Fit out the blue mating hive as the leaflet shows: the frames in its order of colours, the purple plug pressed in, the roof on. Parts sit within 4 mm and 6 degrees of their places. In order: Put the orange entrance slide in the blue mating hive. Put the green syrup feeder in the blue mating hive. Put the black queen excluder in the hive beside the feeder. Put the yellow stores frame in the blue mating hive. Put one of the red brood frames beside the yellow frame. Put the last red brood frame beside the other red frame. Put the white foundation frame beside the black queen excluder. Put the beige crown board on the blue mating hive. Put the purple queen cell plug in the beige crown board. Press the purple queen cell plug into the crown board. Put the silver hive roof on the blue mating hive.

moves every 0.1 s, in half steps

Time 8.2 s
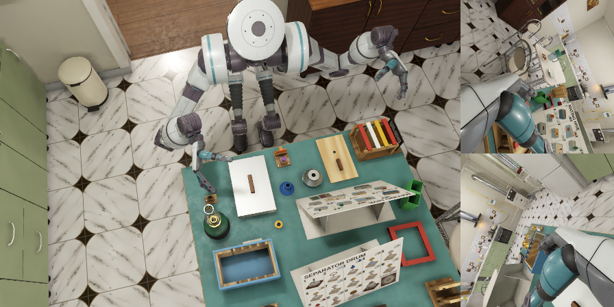C567 R471841372585512449449542425119t521486652i530630654m506630655e391922455 L658845471455509411417460538119t521513652i530370654m506370654e632935569

hold
R500498500 L500498500
R500490500e508494497 L500490500e501486512
R501478502e513488498 L500480500e499474520
R499468503e514478500 L499470503e499464523
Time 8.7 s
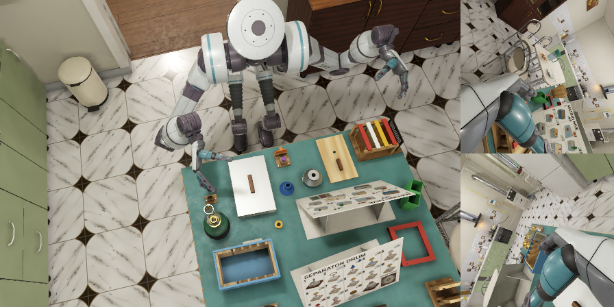C567 R471838372585512450449542425119t521486652i530630654m506630655e392920454 L658843470455509411417460538119t521513652i530370654m506370654e633932571

R499462503e513470501 L499464503e499458520
R500454500e513462498 L501454502e502452518
R500446500e514456495 L500448500e507444514
R499440498e514450488 L500442500e513440515
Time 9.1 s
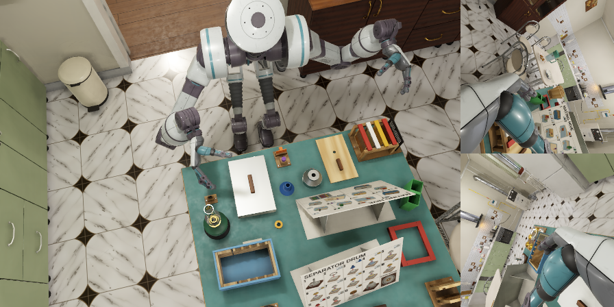C567 R471829372586512450450542424119t521486652i530630654m506630655e395913454 L658834471455509411417460538119t521513652i530370654m506370654e634922574

R499442498e512452492 L500442500e512444511
R500446500e509454496 L500446500497500499500e508448509
R500452500498500501500e509458499 L500452500e503454505
R500454500e508462502 L500456500e503456505
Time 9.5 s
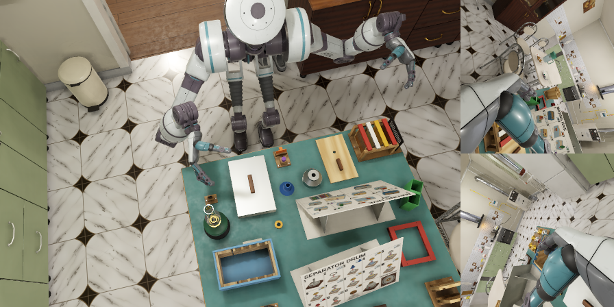C567 R471819372585512450449542424119t521486652i530630654m506630655e397903452 L658824471455509411417460539119t521513652i530370654m506370654e636911576

R500454500e508460502 L500456500e505456504
R500456500e507460503 L500456500e504456502
R500454500e508458502 L500454500e506454501
R498456501e508458504 L500456500e503456501
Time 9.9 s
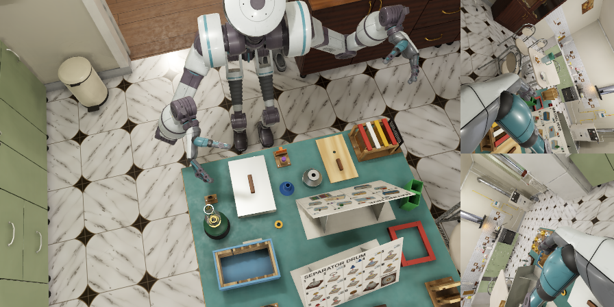C567 R471808372586512450449541424119t521486652i530630654m506630655e399894452 L658813471455508411417460539119t521513652i530370654m506370654e636902576

R498450501499500498500e509456503 L500454500e504454502
R500454500e508458504 L501456502e501456502
R500456500e509458506 L499456503e501456502
R501454502e509456506 L499454503e502456499
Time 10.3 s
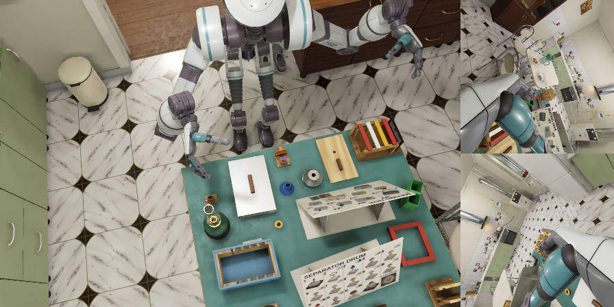C567 R471800372586511450450541424119t521486652i530630654m506630655e401886453 L658805471455508411417460539119t521513652i530370654m506370654e637893577

R499450503e511452505 L500452500e502454499
R499450503e510452508 L500450500e502454499
R500452500e510454510 L500454500e498456501
R500450500e511452509 L499452503e498454501
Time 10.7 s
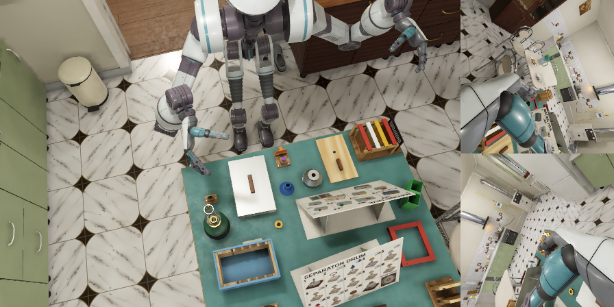C567 R471789373586511450450541424119t521486652i530630654m506630655e403876454 L658794471455508411417460539119t521513652i530370654m506370654e637883576

R498450501500502500500e512452511 L501452502e498454501
R498452501e513454515 L500452500e499456498
R500456500e513454520 L500456500500500500500e497458499
R500458500e515456522 L500456500e497458499
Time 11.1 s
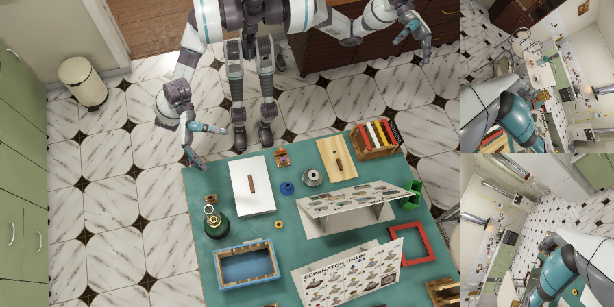C567 R471779373585511449449541424119t521486652i530630654m506630655e405867457 L658785471455508411417461539119t521514652i530370654m506370654e637874576

R500460500e517456522 L500458500e497458499
R500466500e518462526 L500464500e497462499
R501478497e518468534 L502474499e491468501
R499490496503500501500e518480526 L502484496503498501500e496476501
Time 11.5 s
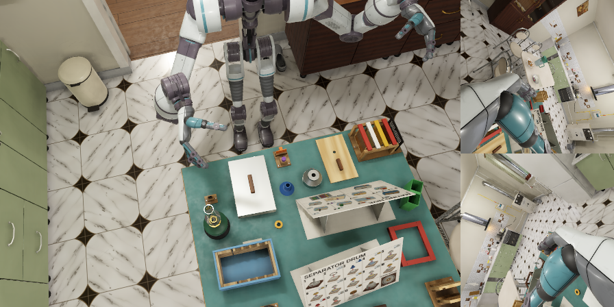C567 R471772373585511449450541424119t521486652i530630654m506630655e409859463 L657778471454508411417461539119t521514652i530370654m506370654e636866576

R501502494e519494514 Le498486501
R501514494e512504504 L499504496
Re505502497
L500496500500500500500
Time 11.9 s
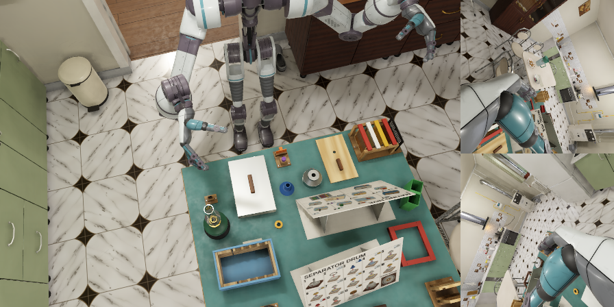C567 R471774372586512450450542424119t521486652i530630654m506630655e412859465 L658778470455509411417460538119t521514652i530370654m506370654e636865576

R499492503500500500500
hold
Rt509506501i500502499m500491500
Rt507511502i501495501m500481501
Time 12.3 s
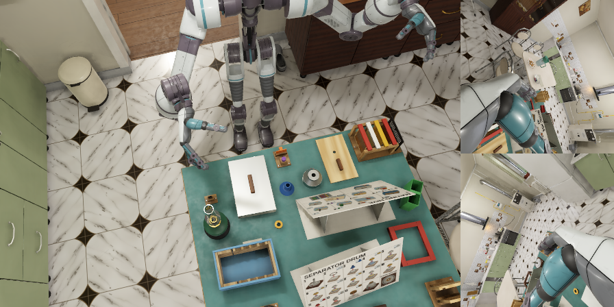C567 R471773372586512450450542425119t523488652i530630654m506628655e411859465 L658778470455509411417460538119t521514652i530370654m506370654e636865576

Rt504528504i501481505m499481501
Rt501533503i501481504m498486502
Rt501530501i500481503m500482498
Rt502521498i499484501m501482497
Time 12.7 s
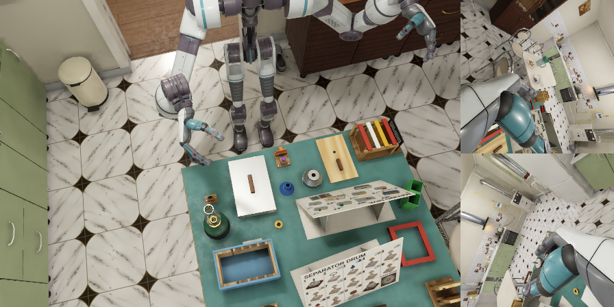C567 R471773372586512450450542425065t528522656i531609658m505605656e411858465 L658777470455509411417460538119t521514652i530370654m506370654e636865576

Rt501512497i499484500m502482496
Ri499487499m501483495
Ri500491499m501483494
Ri500493498m500484493
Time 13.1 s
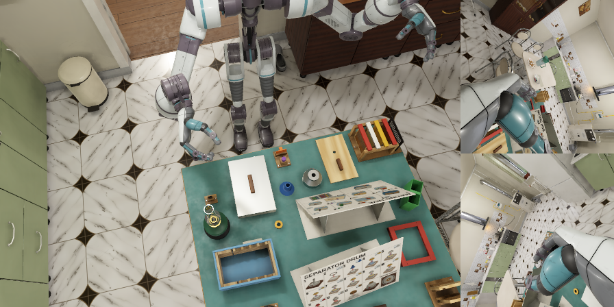C567 R471773372586512450450542425032t529534653i530592658m506581649e411858465 L658777470455509411417460538119t521514652i530370654m506370654e636865576

Ri500493498m500485492
Ri500494498m500485491
Ri500495498m501486490
Ri500497499m501487490
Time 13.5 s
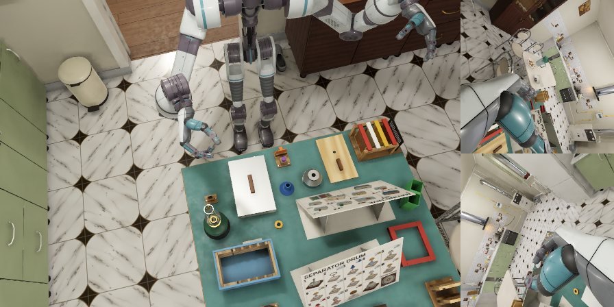C567 R471773372586512450450542425018t529534653i530584655m507562638e411858465 L658777470455509411417460538119t521514652i530370654m506370654e636865576

Rm500488489 L501498497501500497500
Rm500489488 L500498490504500495500
Rm500490488 L501496480508500490500
Rm501491487 L503496469513502487500
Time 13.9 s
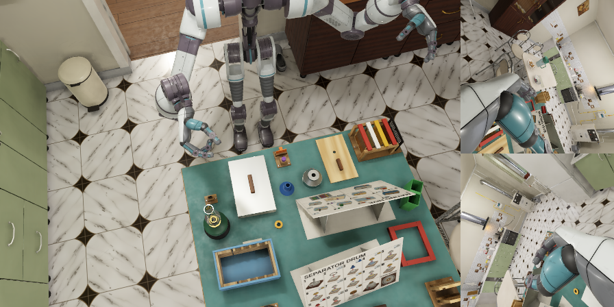C567 R471773372586512450450542425010t529534653i530582655m507547623e411858465 L658777469455513411415462537119t521514652i530370654m506370654e638863576

Rm501492487 L502496460516502482500
Rm500495489 L503494454520500477500
Rm500498491 L501494451523500473500
Rm500500493 L501492448523502470500
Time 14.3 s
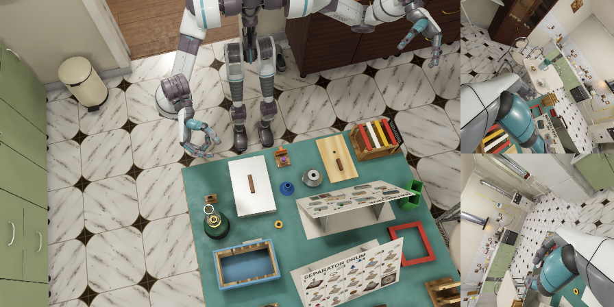C567 R471773372585512450449542425007t529534653i530582655m508539609e411858465 L658777461457529414411469534119t521514652i530370654m506370654e650850577

Rm500501494 L500492450525502469500
Rm500501494 L500492450525500469500
Rm500502495 L500492450523500470500
Rm500502495 L501494448523500470500
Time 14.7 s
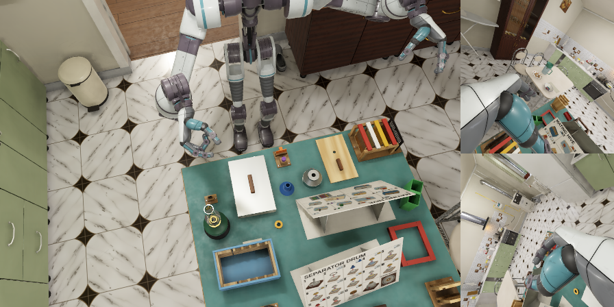C567 R471773372585512450449542425007t529534653i530582655m508541600e411858465 L659777450466554423406485531119t521514652i530370654m506370654e663832575

Rm500502495 L501494451520500472500
L498496455518500476500
Rm500501498 L500496464515500483500
L501496473511500488500
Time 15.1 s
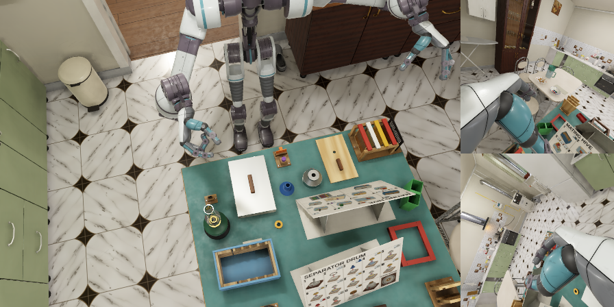C567 R471773372585512450449542425008t529534653i530582655m508543595e411858465 L659777441476568431405498530119t521514652i530370654m506370654e671815572

L499498484504500492500
L500500493
hold
hold
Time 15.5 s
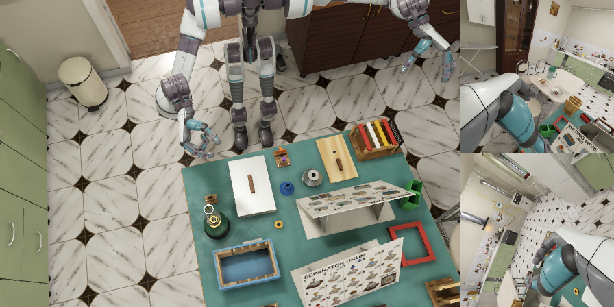C567 R471773372586512450450542425009t529534653i530582655m508543595e411858465 L659777439479571433405500530119t521514652i530370654m506370654e673811571

hold
hold
B500502496
B500507489
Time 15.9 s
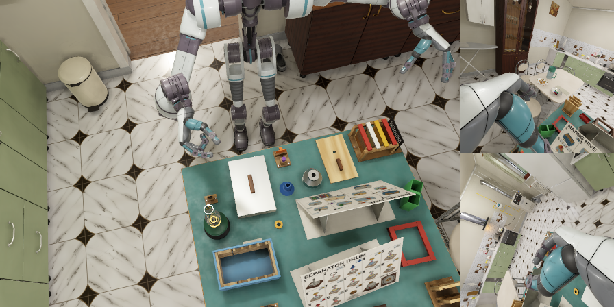C567 R470773372585512449449542425009t529534653i530582655m508543595e411858465 L659777438478571432405501531119t521514652i530370654m506370654e673811570

B500512479
B500518471
B500522463
B500527457
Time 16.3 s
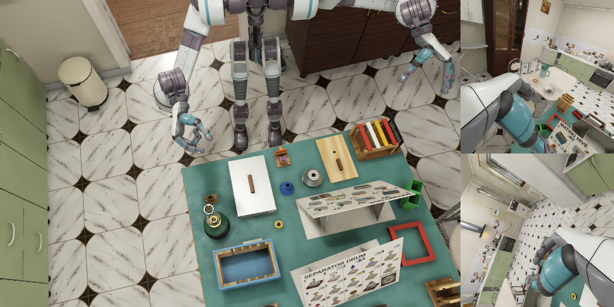C567 R463773376581512443444542429009t529534653i530582655m508543595e412858473 L656777428474571434407501538119t521514652i530370654m506370654e680811559

B501530450
B501533445
B501536440
B501538436
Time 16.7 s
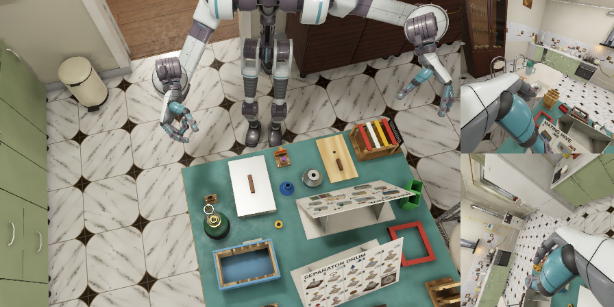C567 R449773387570512430432542439009t529534653i530582655m508543595e414858489 L648777405463571440415501553119t521514652i530370654m506370654e693811533

B502540434
B502540433
B502540434
B502539435
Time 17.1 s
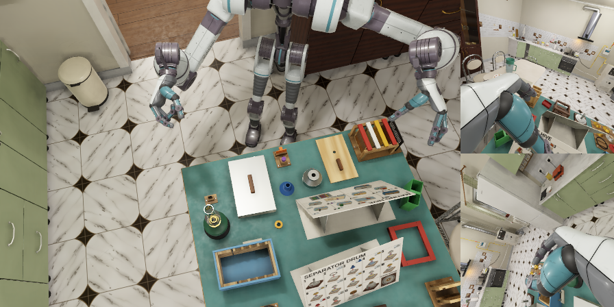C567 R436773401556512418422542453009t529534653i530582655m508543595e421858508 L635777382452571448427500568119t521514652i530370654m506370654e703811499

B501537438
B501535441
B501532445
B501529451
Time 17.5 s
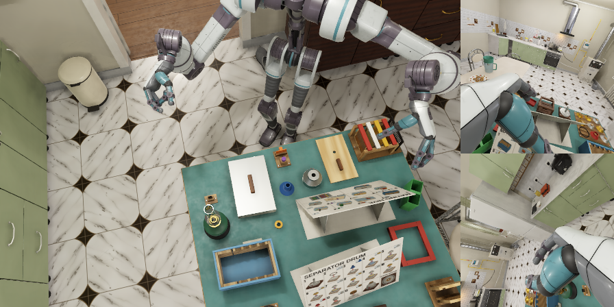C567 R427773416542512410416542467009t529534653i530582655m508543595e429858524 L620777364444571456439500579119t521514652i530370654m506370654e706811468

B500525458
B500521465
B500517473
B500511482
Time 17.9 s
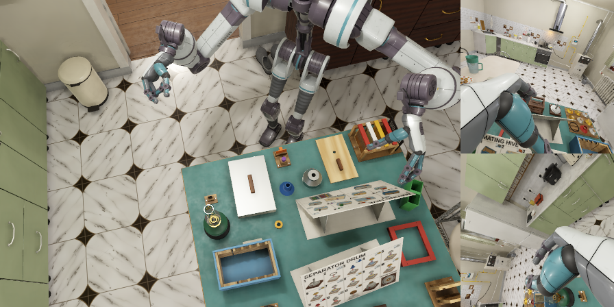C567 R423773424533512406413542475009t529534653i530582655m508543595e436858533 L610777355440571462446500584119t521514652i530370654m506370654e705811448

B500506491
hold
hold
hold
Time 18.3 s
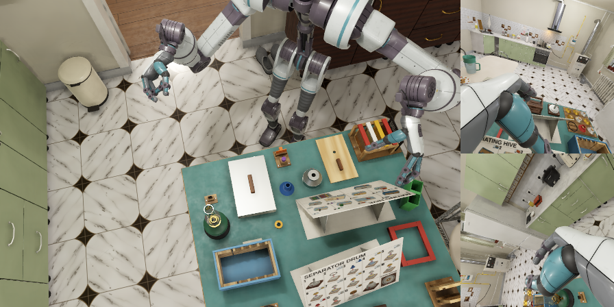C567 R422773425532512406413542475009t529534653i530582655m508543595e437858534 L609777354440571462447500585119t521514652i530370654m506370654e705811445

hold
hold
R503500498
R509502492501500502500
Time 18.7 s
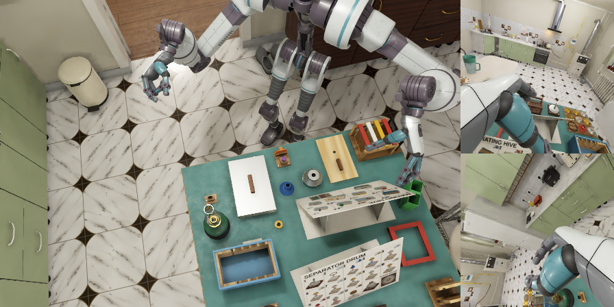C567 R422773425532512406413542475009t529534653i530582655m508543595e437858534 L609777354440571462447500585119t521514652i530370654m506370654e705811445

R518506483502500503500
R531512471505500504500
R545518460508500504500
R564530452510498508500
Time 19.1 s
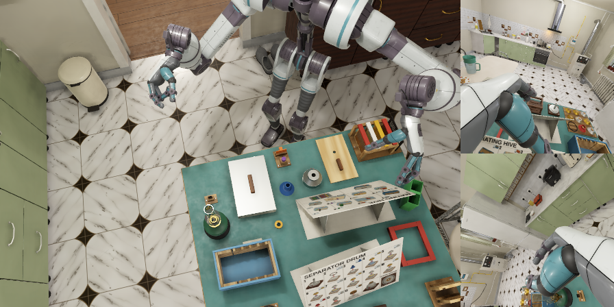C567 R430776418532517407411540477008t529534653i530582655m508543595e439858530 L609777354440571462447501585119t521514652i530370654m506370654e705811445

R576540448512498511500
R584552453513498513500e517506479
R584558460515498512500e518508483
R583566470515498512500e522514490
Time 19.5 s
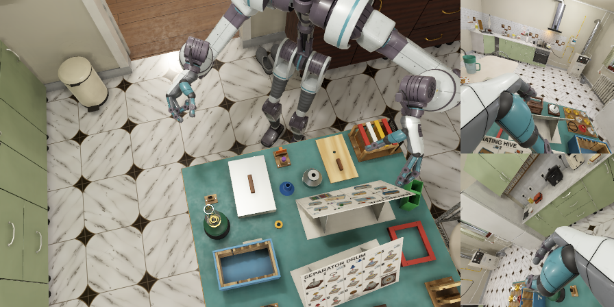C567 R446787409531529409409535479008t529534653i530582655m508543595e442859526 L609777354440571462447500585119t521514652i530370654m506370654e705811445

R584568477515496512500e524518493
R585574483515496512500e525520498
R583576487515498512500e524520500
R580578494515498512500
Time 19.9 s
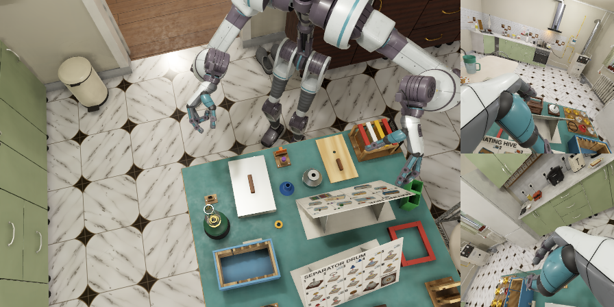C567 R463802406530540413406529481008t529534653i530582655m508543595e447864525 L609777354440571462447500585119t521514652i530370654m506370654e705811445

R579578499516498513500
R579582502516496513500
R578580505513496513500e524522510
R577580510512496511500e522522514
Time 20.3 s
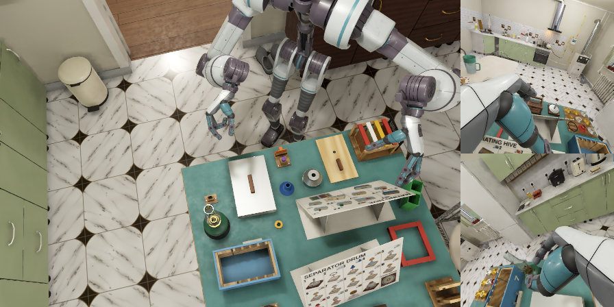C567 R477817407527550418404523482008t529534653i530582655m508543595e453869527 L609777354440571462447500585119t521514652i530370654m506370654e705811445

R575582514515498512500e525522515
R573584518515498512500e527522515
R574582520515498512500e527522515
R573586525514498510500e528526520
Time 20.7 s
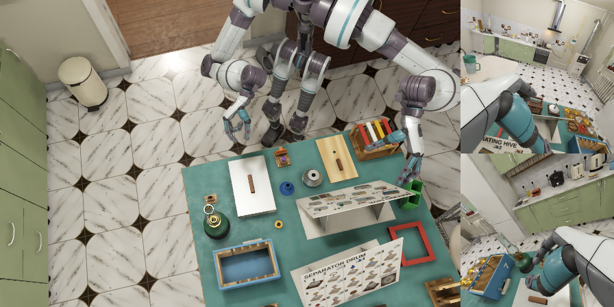C567 R494836411523561424403515483008t529534653i530582655m508543595e458873530 L609777354440571462447500585119t521514652i530370654m506370654e705811445

R571580527512498511500e530524519
R569584530512498511500e529524521
R569582533512496511500e530522523
R569582538514496510500e530524526
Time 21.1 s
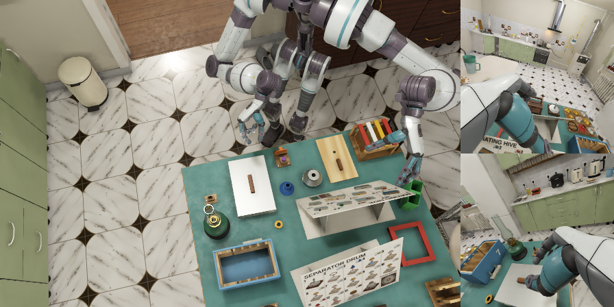C567 R508853417519569430402509482008t529534653i530582655m508543595e464878534 L609777354440571462447500585119t521514652i530370654m506370654e705811445

R567580542514498510500e530522526
R566582544511498509500e529522529
R564580548511498509500e529522531
R563578554511498509500e535524537
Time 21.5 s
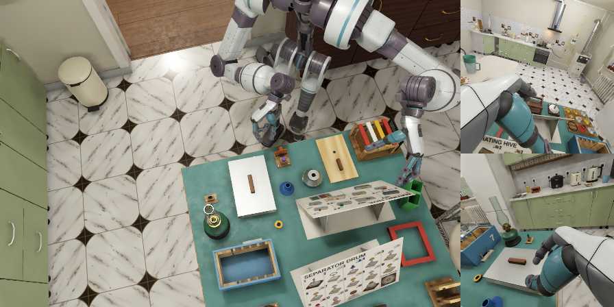C567 R522870427514575436402503482008t529534653i530582655m508543595e470883540 L609777354440571462447500585119t521514652i530370654m506370654e705811445

R562574555511498509500e565536560
R559574559510498508500e598548591
R558570560509498506500e617548609
R549558558507500507500e609536607
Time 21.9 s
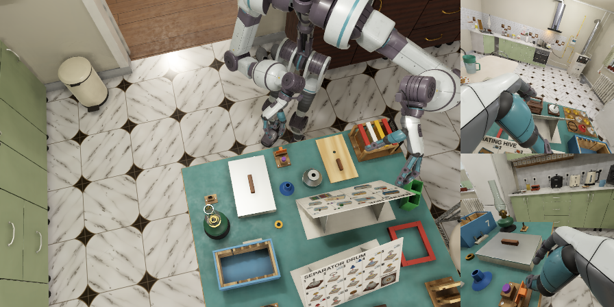C567 R534884439511580441402500481008t529534653i530582655m508543595e488891556 L609777354440571462447500585119t521514652i530370654m506370654e705811445

R540546548504500507500e576518584
R526534535503500505500e538506552
R516526523
R508514512
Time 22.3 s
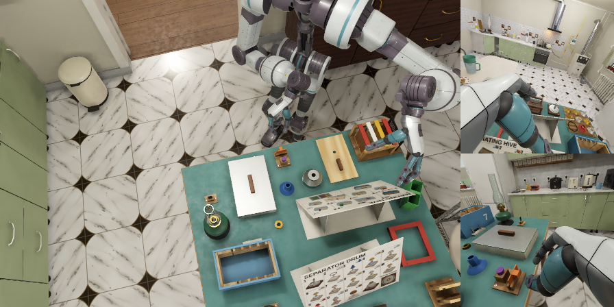C567 R539891446509582443402497481008t529534653i530582655m508543595e498893568 L609777354440571462447500585119t521514652i530370654m506370654e705811445

hold
hold
hold
R499506491
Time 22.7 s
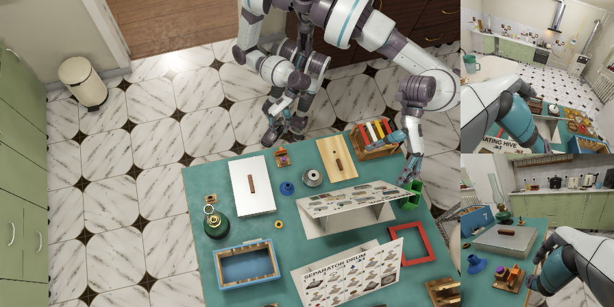C567 R539891446509582443402497481008t529534653i530582655m508543595e499893569 L609777354440571462447500585119t521514652i530370654m506370654e705811445

R499514481
R499522470500498500500
R499530460
R500532454500498500500e495500472
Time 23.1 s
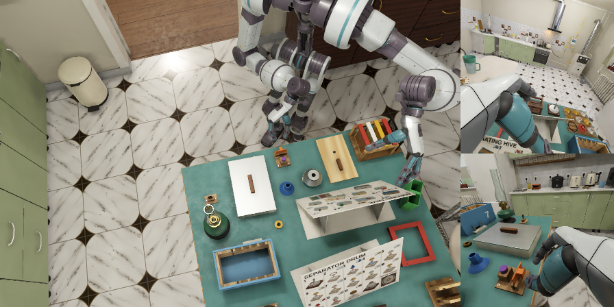C567 R539896439509582443402497480008t529534653i530582655m508543595e499894566 L609777354440571462447500585119t521514652i530370654m506370654e705811445

R500534454499498498500
R500530461
R501530473
R503522483
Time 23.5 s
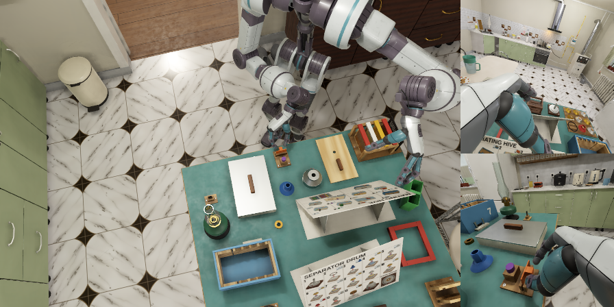C567 R539902432510582443402498479008t529534653i530582655m508543595e499894562 L609777354440571462447500585119t521514652i530370654m506370654e705811445

R504518488
hold
R501504497
hold
hold
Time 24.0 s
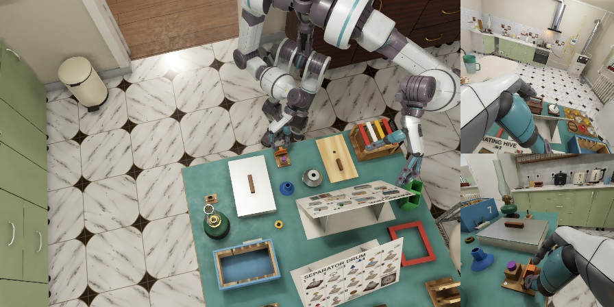C567 R539904430510581443402498479008t529534653i530582655m508543595e500894561 L609777354440571462447500585119t521514652i530370654m506370654e705811445

Rt500510500i500491500
hold
Ri500491500
Rt500503500i500489498
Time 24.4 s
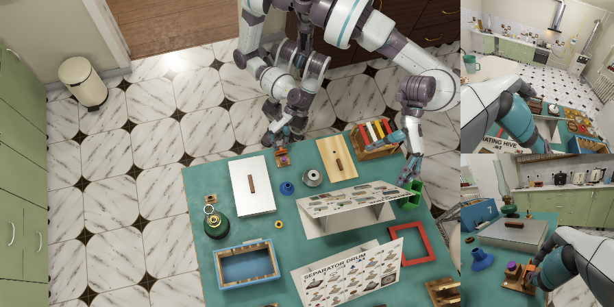C567 R539904430510581443402498479000t529541654i530575655m508543595e500894561 L609777354440571462447500585119t521514652i530370654m506370654e705811445

Rt499504500
Rt499507499i500488497
Rt499511498i500487496
Rt499514497
Rt501516496i499487496
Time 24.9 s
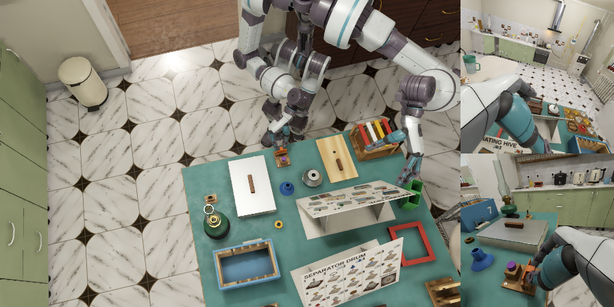C567 R539904431510581443402498479000t529541655i531572655m508543595e500894561 L609777354440571462447500585119t521514652i530370654m506370654e705811445

Rt502518495
hold
hold
R499494498
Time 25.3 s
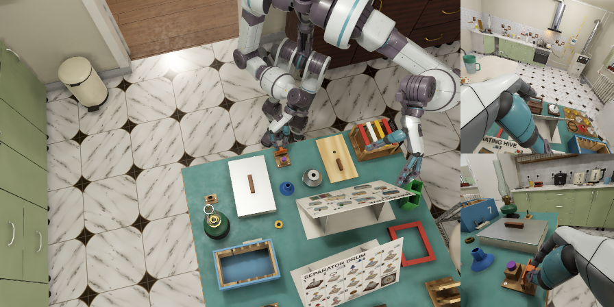C567 R539904431510581443402498479000t530542655i531573656m508543595e500894561 L609777354440571462447500585119t521514652i530370654m506370654e705811445

R499484498
R501474497e495500486
R502468499
R500462500
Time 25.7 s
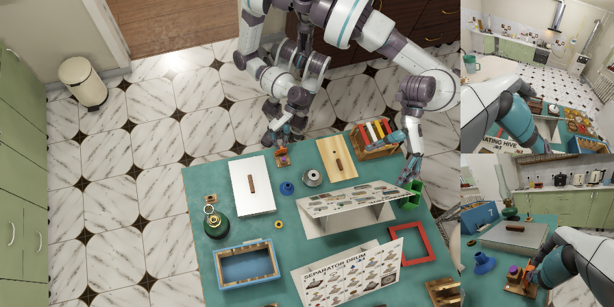C567 R539898430510582443402498479000t530542655i531573656m508543595e499894559 L609777354440571462447500585119t521514652i530370654m506370654e705811445

R500458500
R500464500
R500474500
R500486500
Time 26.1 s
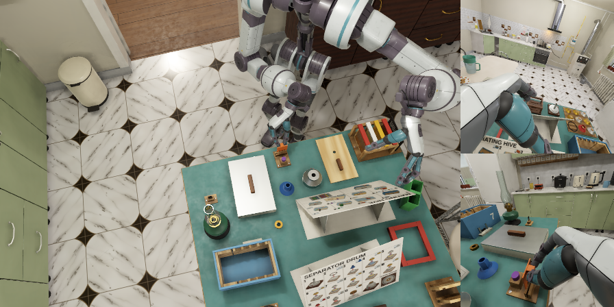C567 R539892431510581443402498479000t530542655i531573656m508543595e501894557 L609777354440571462447500585119t521514652i530370654m506370654e705811445

hold
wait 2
R499488496e495498486
R498474489
R494454480
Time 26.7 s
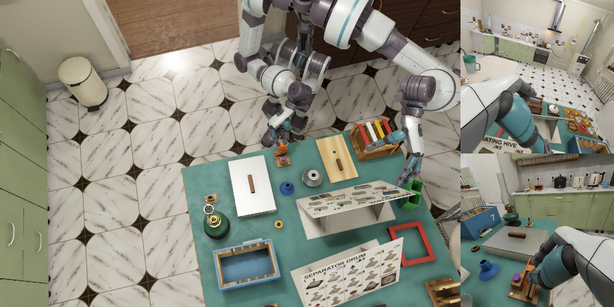C567 R539890430510581443402498479000t530542655i531573656m508543595e501894554 L609777354440571462447500585119t521514652i530370654m506370654e705811445

R491440470
R482430449501500502500e507492425
R476430429e505486407
R468440410501502502500e503480401
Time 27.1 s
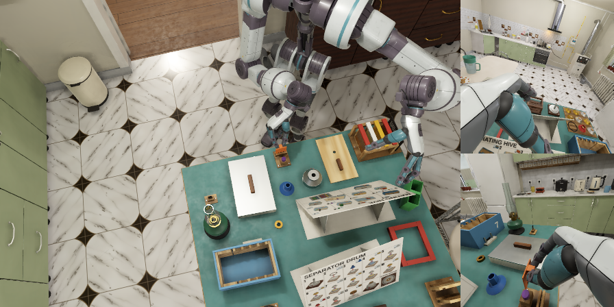C567 R536876420510582443402497479000t530542655i531573656m508543595e502892541 L609777354440570462447501585119t521514652i530370654m506370654e705811445

R467454399e504476406
R463468392e498474412
R462480391498502501500e495472418
R462492391e473464417
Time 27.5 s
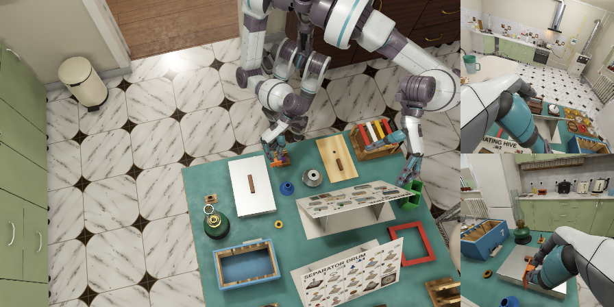C567 R528869399509582444402497480000t530542655i531573656m508543595e503887522 L609777354440571462447500585119t521514652i530370654m506370654e705811445

R461498389e454456415
R458506388e443448416
R460510387499502498500e442444418
R461514389e438436419
